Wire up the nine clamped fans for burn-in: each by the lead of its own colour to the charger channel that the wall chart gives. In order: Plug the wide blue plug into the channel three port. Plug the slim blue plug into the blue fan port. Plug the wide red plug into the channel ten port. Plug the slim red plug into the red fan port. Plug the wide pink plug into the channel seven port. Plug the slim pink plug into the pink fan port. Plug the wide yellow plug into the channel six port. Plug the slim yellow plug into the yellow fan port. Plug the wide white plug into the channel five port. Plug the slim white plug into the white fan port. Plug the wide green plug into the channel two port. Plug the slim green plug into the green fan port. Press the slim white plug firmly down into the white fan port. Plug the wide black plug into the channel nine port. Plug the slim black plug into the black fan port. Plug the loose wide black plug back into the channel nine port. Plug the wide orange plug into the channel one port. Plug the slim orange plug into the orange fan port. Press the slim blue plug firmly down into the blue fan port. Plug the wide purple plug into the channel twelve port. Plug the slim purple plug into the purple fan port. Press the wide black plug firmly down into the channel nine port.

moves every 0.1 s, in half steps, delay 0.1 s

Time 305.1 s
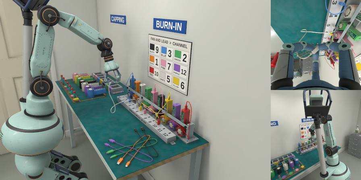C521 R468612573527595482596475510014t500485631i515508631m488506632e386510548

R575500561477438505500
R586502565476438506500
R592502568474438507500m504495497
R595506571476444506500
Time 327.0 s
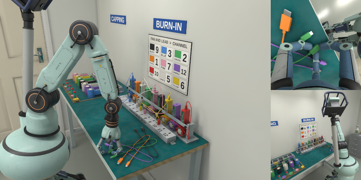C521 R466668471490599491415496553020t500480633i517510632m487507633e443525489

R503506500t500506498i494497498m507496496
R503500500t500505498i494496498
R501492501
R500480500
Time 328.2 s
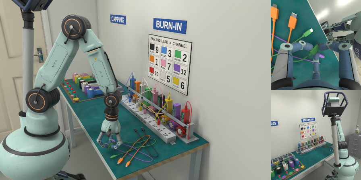C521 R466659471490599491415496553017t500482632i515508631m488508632e435520490

R503454500499502499500i497499498m505496497
R506428503499508496500t500504498
R510408505499516493500
R518390508500526489500i496498498
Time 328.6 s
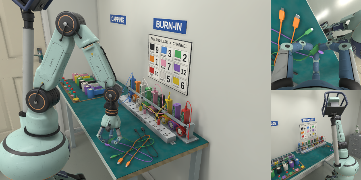C521 R467650471492599491417498555017t500482632i515508631m488508632e427515492

R526382511501534486500m506496496
R532382514502542485500t500505497i495497497m507495495
R539380516502548482500
R542384516504550480500
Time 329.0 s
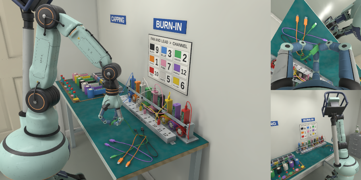C521 R472625474500600492433506574016t500482632i515508631m489507632e406509495

R544384519508554479500
R544382519509556478500
R542382519509556478500
R537380517512556478500
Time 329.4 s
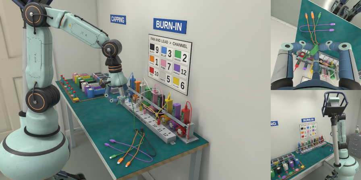C521 R480602477512599494463510592016t500482632i515508631m489507632e393507497

R536380516515554478500
R533386513515548481500
R521424508510532488500
hold
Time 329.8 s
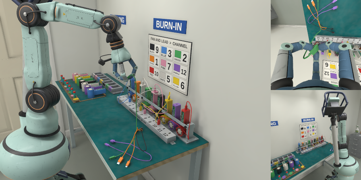C521 R489573481527596495509502600016t500482632i515508631m489507632e387507498

hold
R500502500
R500500500
hold
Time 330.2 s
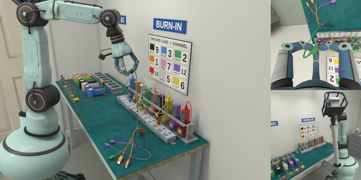C521 R490569482528596496514500599016t500482632i515508631m489507632e387507498

hold
hold
hold
hold
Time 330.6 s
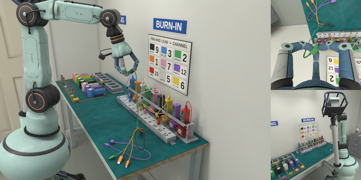C521 R490569482528596496514500599016t500482632i515508631m489507632e387507498

hold
hold
hold
hold
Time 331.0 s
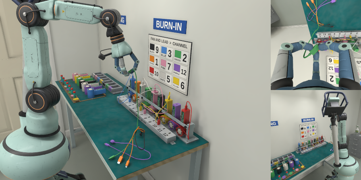C521 R490569482528596496514500599016t500482632i515508631m489507632e387507498

Ri494497496
hold
hold
R510486505501504499500
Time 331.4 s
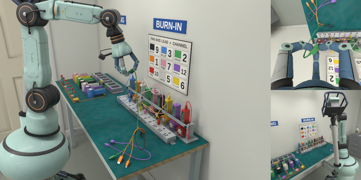C521 R490569482528596496514500599016t500482632i515508631m489507632e387507498

R521468508503506500500
R529454511504510499500
R536442513506516497500
R533430513507520499500
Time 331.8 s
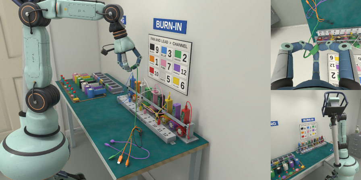C521 R494563483529596496519498598016t500482632i515508631m489507632e390507497

R529424511509522498500
R521422508510522496500
R513418505509524498500
R506416500509522498500
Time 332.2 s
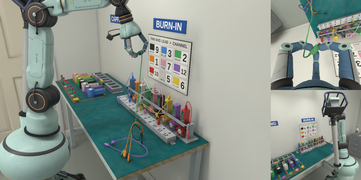C521 R500547486530595498534492594016t500482632i515508631m489507632e398507496

R503416500509518498500
R501424499506514497500
R501430499503508500500
R500442500501504501500
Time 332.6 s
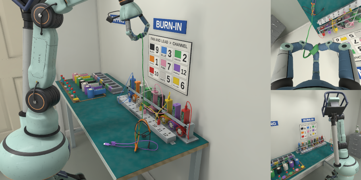C521 R501531486531595499546486588016t500482632i515508631m489507632e405508495

R500456500
R500478500
R500492500
hold
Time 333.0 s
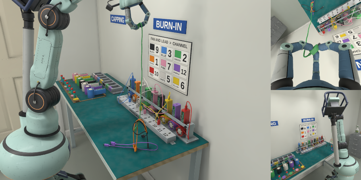C521 R501520486530595498549486586016t500482632i515508631m489507632e411510494

hold
hold
hold
hold
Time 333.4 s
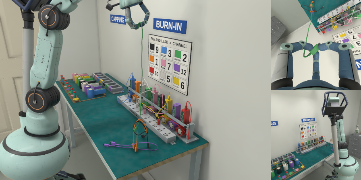C521 R501519486530595499549486586016t500482632i515508631m489507632e411510494

hold
hold
R491500517
R479500533501500501500
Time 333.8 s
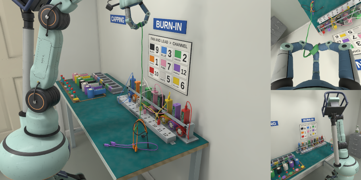C521 R501519486530595499549486586016t500482632i515508631m489507632e411510494

R465500551503500503500
R458502563503500506500
R455500572505498509500
R451500577507498510500
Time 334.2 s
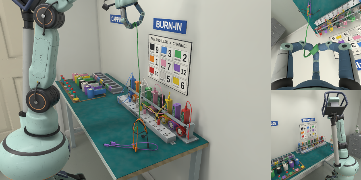C521 R495520496528596500549486586016t500482632i515508631m489507632e405508495

R450502576505498512500
R450502576505500512500
R451502577507500510500
R453502576507498510500
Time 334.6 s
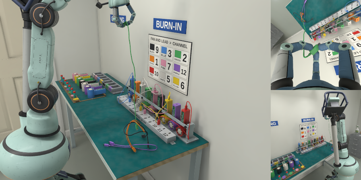C521 R484520513521598503549487586016t500482632i515508631m489507632e400508495

R453502570505498509500
R458500566505498509500
R465500554
R476502541504500504500
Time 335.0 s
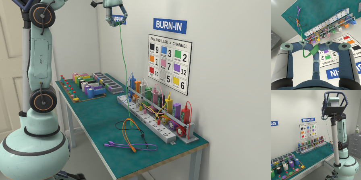C521 R474520528516599506549487586016t500482632i515508631m489507632e399507494

R486502523503500503500
R495500507
hold
hold
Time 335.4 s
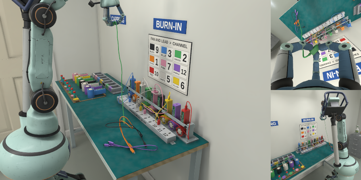C521 R470521534514599508550487586016t500482632i515508631m489507632e399507494

hold
hold
R491500514
R482500528503500500500i494496496m506495496
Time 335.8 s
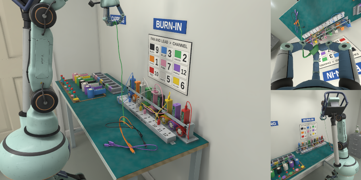C521 R470520534514599508550486586016t500482632i515508631m489507632e399507494

R473500541
R467500550504500502500
R462500556506500500500
R459498559507498502500
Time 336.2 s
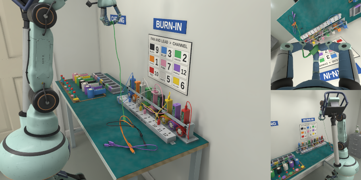C521 R465521542513599510550485585016t500482632i514508631m489507632e399507493

R459498559507498502500
R461500558507500502500
R462502556507500502500
R467500550
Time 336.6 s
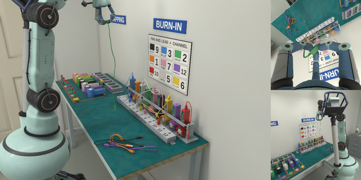C521 R457520553513598513549482585016t500482632i514508631m489507632e400507493

R471500543504500502500
R479500533
R488500516
hold
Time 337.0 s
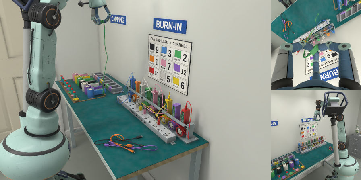C521 R450520564513598516550479584016t500482632i514508631m489507632e401508495

R500500500
hold
hold
hold
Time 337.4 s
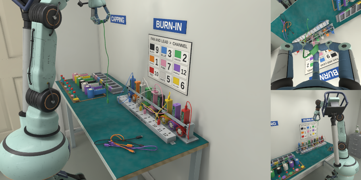C521 R449520565512598517550479584016t500482632i514508631m489507632e402508495

hold
hold
hold
hold
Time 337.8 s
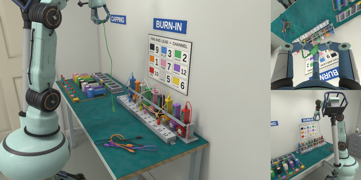C521 R449520565512598517550479584016t500482632i514508631m489507632e402508495

hold
hold
hold
hold
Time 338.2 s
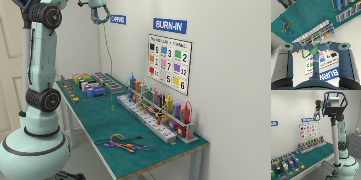C521 R449520565512598517550479584016t500482632i514508631m489507632e402508495

hold
hold
hold
hold
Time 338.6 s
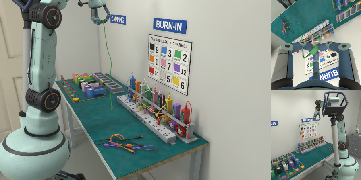C521 R449520565512598517550479584016t500482632i514508631m489507632e402508495

hold
hold
hold
hold
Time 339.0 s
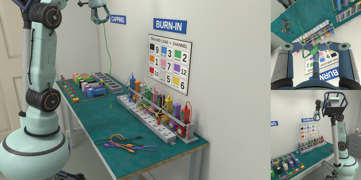C521 R449520565512598517550479584016t500482632i514508631m489507632e402508495

hold
hold
hold
hold
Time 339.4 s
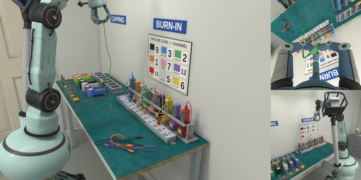C521 R449520565512598517550479584016t500482632i514508631m489507632e402508495

hold
hold
hold
hold
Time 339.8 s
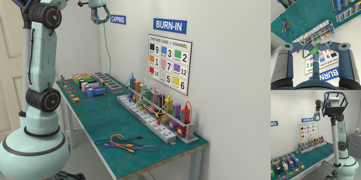C521 R449520565512598517550479584016t500482632i514508631m489507632e402508495

hold
hold
hold
hold
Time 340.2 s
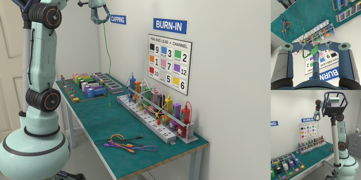C521 R449520565512598517550479584016t500482632i514508631m489507632e402508495

hold
Rt500505498i494496495
hold
hold
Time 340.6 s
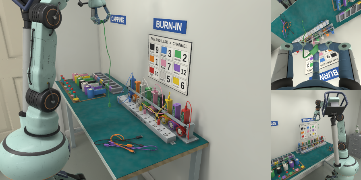C521 R449520565512598517550479584016t500482632i514508631m489507632e402508495

hold
hold
hold
hold
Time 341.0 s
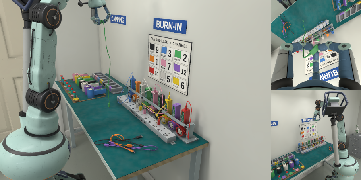C521 R449520565512598517550479584016t500482633i514508631m489507632e402508495

hold
hold
hold
hold
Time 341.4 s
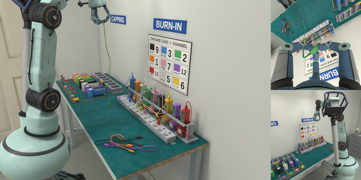C521 R449520565512598517550479584016t500482633i514508631m489507632e402508495

hold
hold
hold
hold
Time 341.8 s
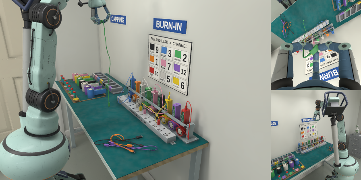C521 R449520565512598517550479584016t500482633i514508631m489507632e402508495

hold
hold
hold
hold
